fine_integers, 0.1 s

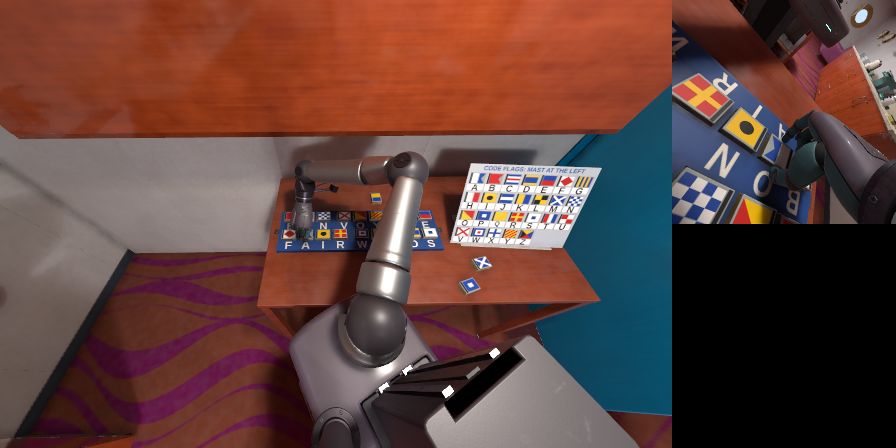R 482 -12 33, 7 15 -99, -89 46 0, 28, tips 15 17 124, 15 75 125, 6 45 63, -10 43 56, -22 42 51. Base. Camera 7 117 747, 52 -29 -81, -48 -88 0
48219,-1234,3275,-15536,25655,1289,2822,1486,1675,12425,1466,7492,12535,643,4503,6305,-991,4313,5616,-2183,4155,5058,0,0,0

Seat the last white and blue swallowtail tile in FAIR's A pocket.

47896,-1476,5401,-15531,25656,1285,5608,1485,-265,12427,1464,9542,12539,643,4343,7026,-990,4254,6079,-2135,3997,5515,-11,-14,0
